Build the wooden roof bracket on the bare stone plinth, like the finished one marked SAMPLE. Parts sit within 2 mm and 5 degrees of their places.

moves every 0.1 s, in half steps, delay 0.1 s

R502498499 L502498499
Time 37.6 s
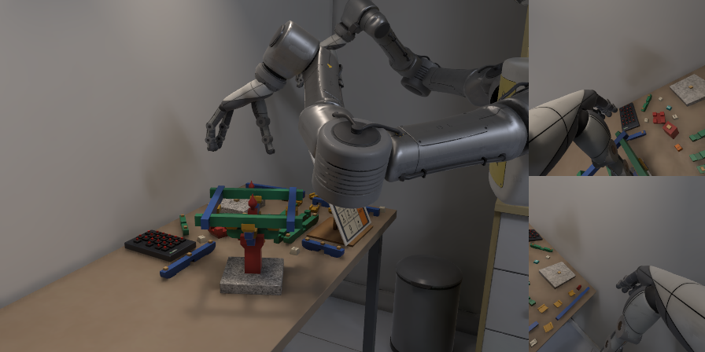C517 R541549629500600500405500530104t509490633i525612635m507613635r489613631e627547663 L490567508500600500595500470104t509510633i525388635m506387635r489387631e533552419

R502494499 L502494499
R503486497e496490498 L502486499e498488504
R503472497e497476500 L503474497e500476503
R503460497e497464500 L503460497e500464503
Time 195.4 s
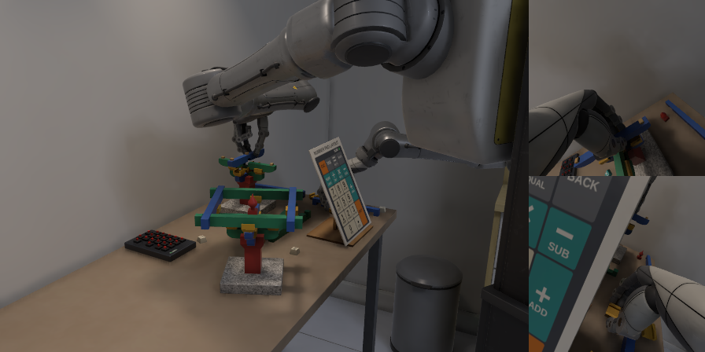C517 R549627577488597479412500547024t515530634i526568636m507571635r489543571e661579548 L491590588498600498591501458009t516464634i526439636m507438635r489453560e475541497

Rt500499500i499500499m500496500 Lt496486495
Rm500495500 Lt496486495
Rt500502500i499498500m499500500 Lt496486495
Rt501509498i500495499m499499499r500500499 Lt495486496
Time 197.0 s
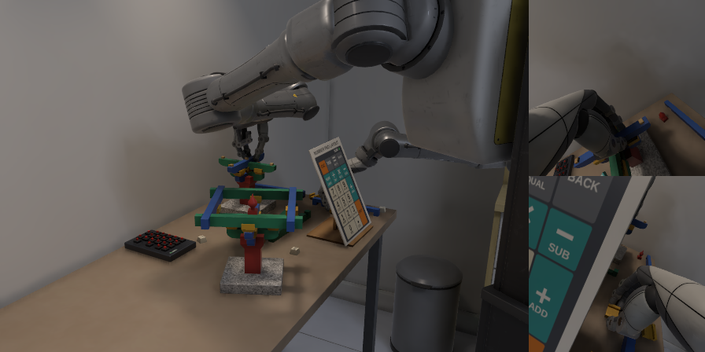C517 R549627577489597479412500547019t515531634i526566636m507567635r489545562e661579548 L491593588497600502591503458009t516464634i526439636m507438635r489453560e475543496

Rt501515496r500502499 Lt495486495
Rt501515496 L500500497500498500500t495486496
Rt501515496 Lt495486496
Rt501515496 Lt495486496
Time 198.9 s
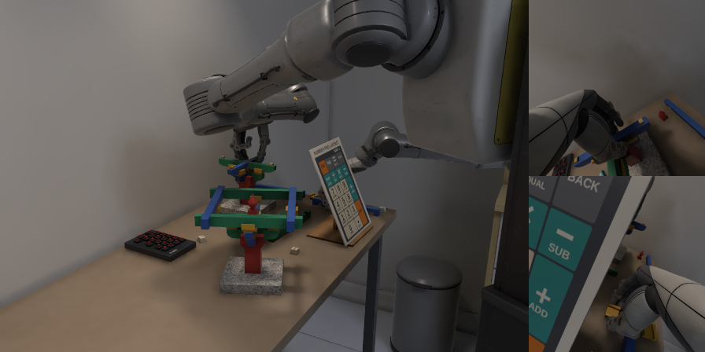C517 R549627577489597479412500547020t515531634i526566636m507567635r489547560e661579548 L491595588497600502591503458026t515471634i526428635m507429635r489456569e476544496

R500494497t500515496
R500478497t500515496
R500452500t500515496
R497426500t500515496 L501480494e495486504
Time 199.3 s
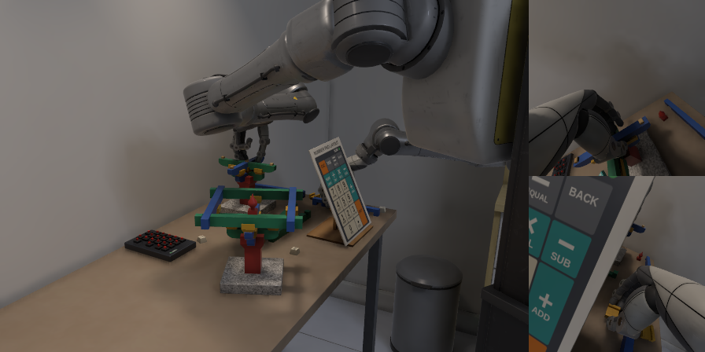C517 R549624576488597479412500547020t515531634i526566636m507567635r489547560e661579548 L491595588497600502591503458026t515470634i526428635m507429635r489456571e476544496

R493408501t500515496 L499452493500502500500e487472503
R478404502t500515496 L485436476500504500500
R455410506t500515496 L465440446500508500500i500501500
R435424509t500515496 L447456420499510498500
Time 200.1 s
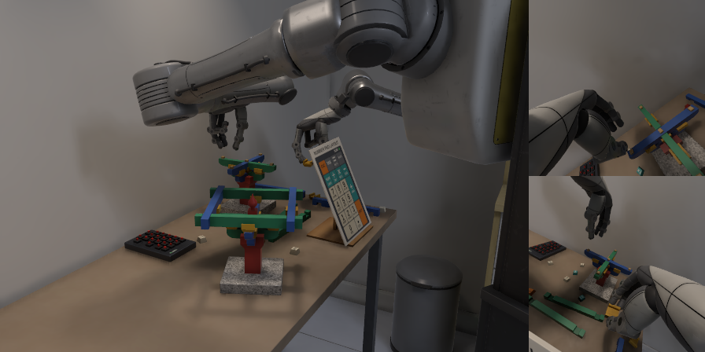C517 R527592581489597478412501547020t515531634i526566636m507567635r489547560e642567563 L476579566498600502585503448025t515470634i526429635m507429635r489456571e457536476

R407464517t500515496 L441486406497514500500e455470392
R406464518t500515496 L441488406499514498500e461462387
R407464517501502502500t500515496 L440486409499512498500e469456391
R407464517t500515496i498490497 L440486409499512498500e477450387
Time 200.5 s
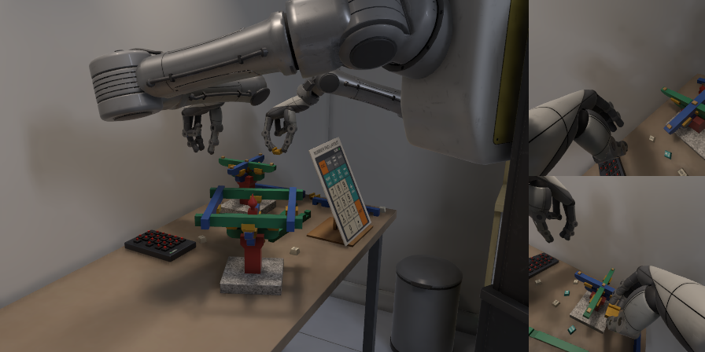C517 R504584585489597477412502547020t515531634i526566636m507567635r489547560e616556566 L461577544499600501579502438025t515470634i526429635m507429635r489456571e445526445

R407466520t500515496m500495499 L440486409499512498500e484444383
R407470520503502503500t500515496 L442494411499512498500e493440391
R406476518t500515496 L444502414499512498500
R413496517t500515496 L456514428499510498500
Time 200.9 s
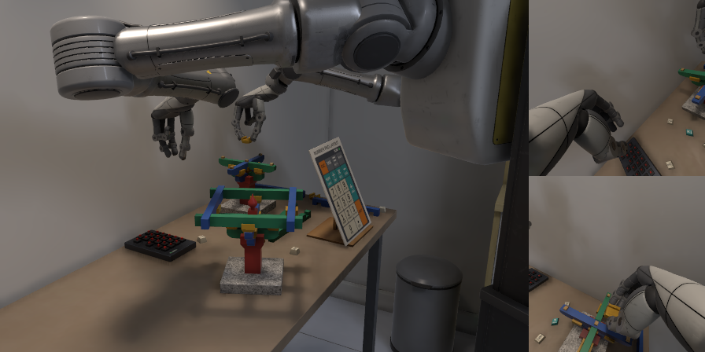C517 R485578589489597477412501548019t515531634i525566636m507567635r489547560e600547564 L449576527500600501573501432025t515470634i526429635m507429635r489456571e443516425

R425528516501502502500t500515496 L472528453
R448548512t500515496 L487528477500502500500
R478552508t500515496
R498538504t500515496 L503500497
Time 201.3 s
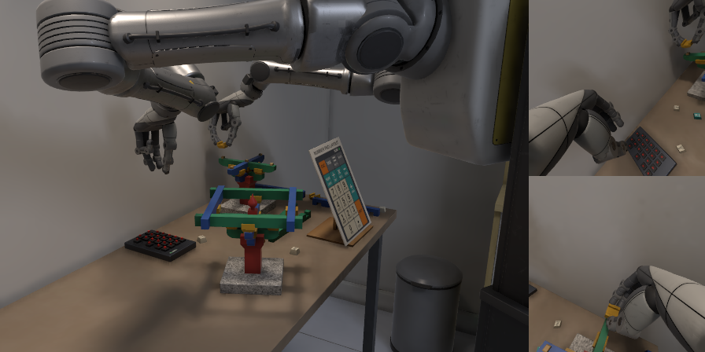C517 R470584591489597477412502548019t515531634i525566636m507567636r489547560e581537556 L443581518501600500571500429025t515470634i526429635m507429635r489456571e445511413

R506518501t500515496
Rt500515496
Rt500515496m500495498
Rt499515496
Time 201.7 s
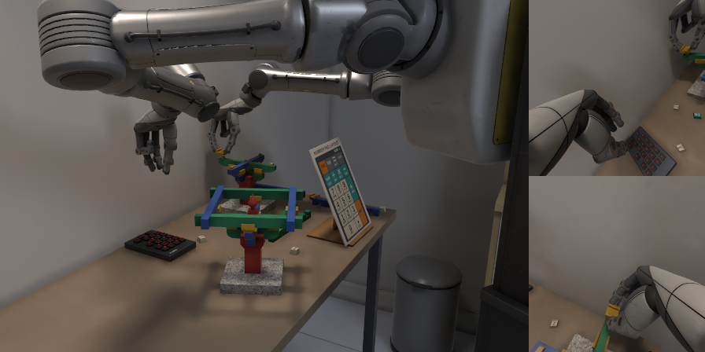C517 R470588592488597478413501549019t515531634i525566636m507567636r489547560e579538553 L443581518500600501571500429025t515470634i526429635m507429635r489456571e445511413

Rt499515496
R507498499t499515496
R510496500t499515496 L504498502
Rt499515496 L505498503
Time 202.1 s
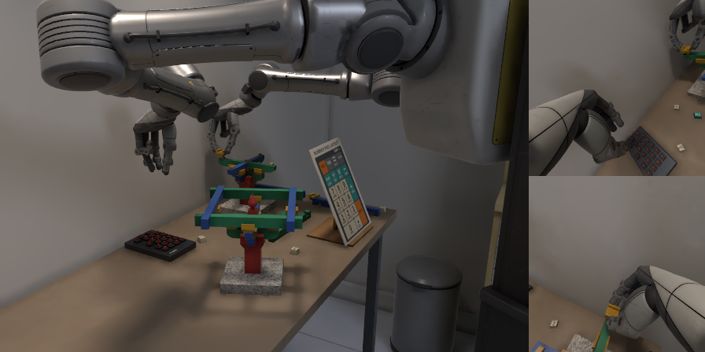C517 R470589592488597478413501549019t515531634i525566636m507567635r489547560e579538554 L443581518501600500571500429025t515470634i526429635m507429635r489456571e445511413

Rt499515496
Rt499515496
Rt499515496
Rt499515496
R506498498501504502500t499515496
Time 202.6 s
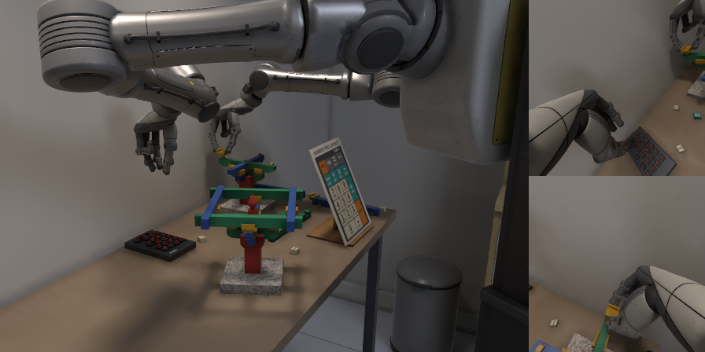C517 R471588592488597478413501549019t515531634i525566636m507567635r489547560e580538554 L443581518501600500571500429025t515470634i526429635m507429635r489456571e445511413

R506500498504508502500t499515496
R506504498t499515496
R503506497t499515496
R503506497t499514496
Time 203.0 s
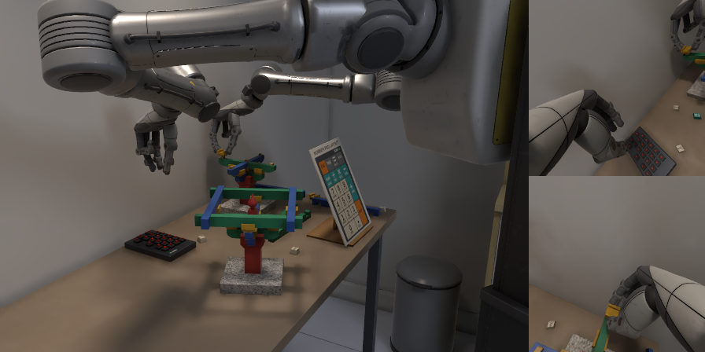C517 R471590592487597480414499552019t515531634i525566636m507567635r489547560e581540554 L443581518500600500571500429025t515470634i526429635m507429635r489456571e445511413

R503506497t499514496
R506504498t499514496
R507500496t499515496
R507498496t499515496
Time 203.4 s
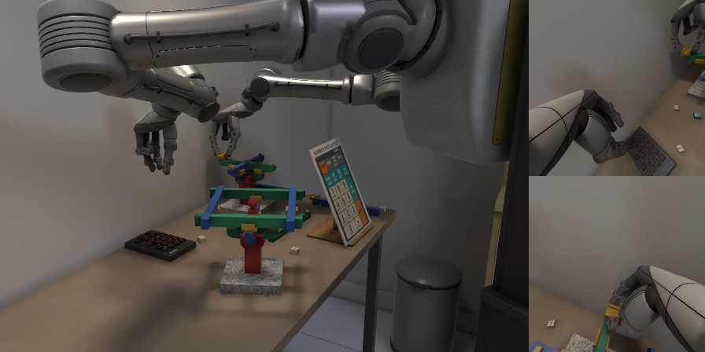C517 R471591592487597480414499552020t515531634i525565636m507567635r489547560e581541554 L443581518501600500571500429025t515470634i526429635m507429635r489456571e445511413

Rt499515496
Rt499515496
Rt499515496
Rt499515496
Rt499515496
Rt499515496
R505496496t499515496
Rt499515496
Rt499514496
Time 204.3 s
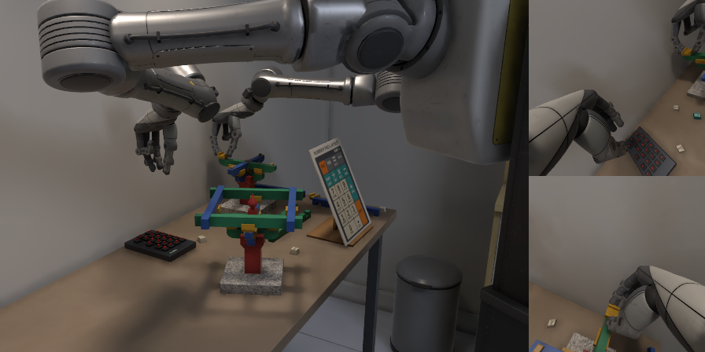C517 R471591592487597480414499552020t515531634i525565636m507567635r489547560e581542554 L443581518501600500571500429025t515470634i526429635m507429635r489456571e445511413

Rt499514496
Rt499514496
Rt499509498i499494498m500497499 Lt499503500i500496500m500497500
Rt500501500i500499500m500499500 Lt499507500i500493500m500493500
Rt500499500i500501500m500501500 Lt498509500i500490500m500490500
Lt499508500i500492500m500492500
Rt500500499i500501500m500501500
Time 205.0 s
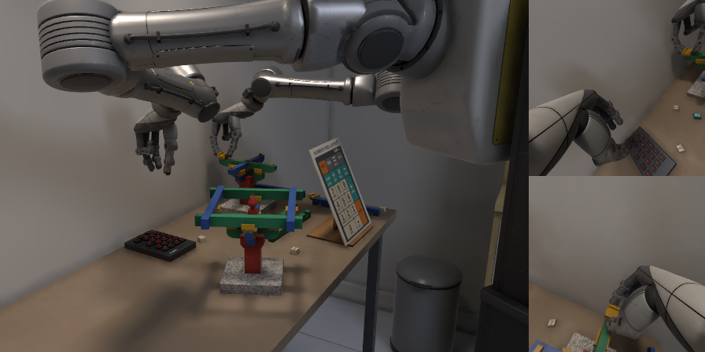C517 R471591592487597480414499552022t515529635i525566636m507568636r489547560e581542554 L443581518501600500571500429038t514476634i526422635m507422635r489456571e445511413

Rt500499500i500501500m500501500
Rt499496500i500504500m500504500
Rt499494500i500510500m500508500r500498504
Rt499496500i500508500r500499505
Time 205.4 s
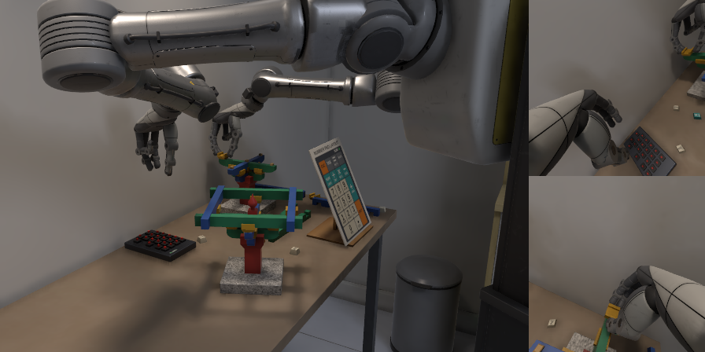C517 R471591592487597480414499552025t515528634i525568636m507570636r489547560e581542554 L443581518501600500571500429047t513481634i526418635m507418635r489456571e445511413

Rt500499500r500499506
Rt500501500m499501500r500499506
Rr500499505
Rr500498504 L508490504498502501500
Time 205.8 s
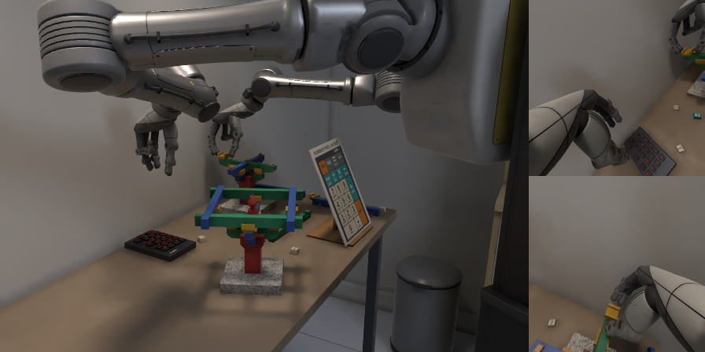C517 R471591592487597480414499552036t514524634i525576636m507576636r489545567e581542554 L443581518501600500571500429047t513481634i526418635m507418635r489456571e445511413

L523470515498508501500
L540462532500516500500
L562474553500524500500
L576490567500528500500
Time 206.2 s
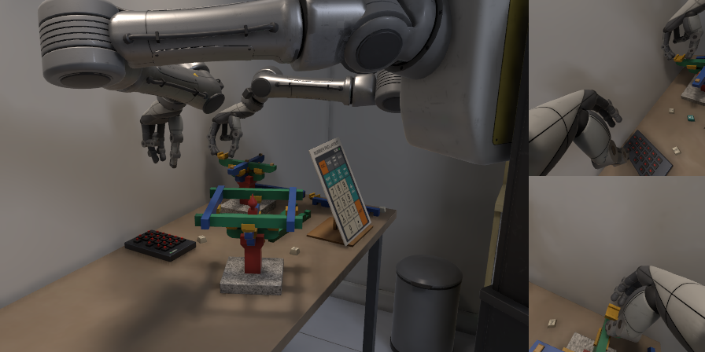C517 R471591592487597480414499552036t514525634i525576636m507576636r489543571e581542554 L449576523500600500565500424047t513481634i526418635m507418635r489456571e444512419

L580500571500532500500
R506486501 L580506571500534500500e500536575
R511458501 L580508571502534499500e503532576
R526438510 L581508570502536499500
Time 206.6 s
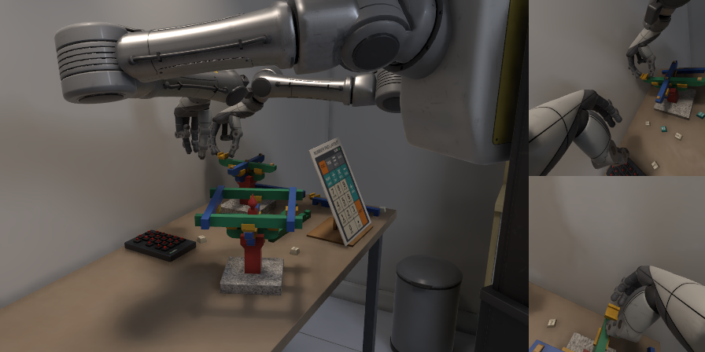C517 R471590592487597480414499552036t514525634i525576636m507576636r489543571e582541554 L463576537500600499547499412047t513481634i526418635m507418635r489456571e443519431

R554438525503500497500 L580508569501536502500
R577448537505500496500 L579508570501536502500
R592462546505500496500e574502548 L579508567502536499500
R595472546505500496500 L578506566502536499500
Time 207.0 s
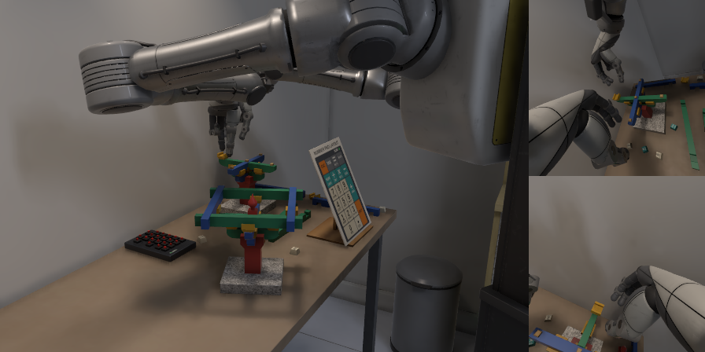C517 R481578597488598483415499552036t514525634i525576636m507576636r489543571e592541562 L480579553499600499522500402047t513481634i526418635m507418635r489456571e446526448

R595474546505500496500 L575508565502536499500
R595476546505500496500 L573508567502536499500e525506578
R596478547506500495500 L575508565502536499500
R596478547506500495500 L576506567502536499500
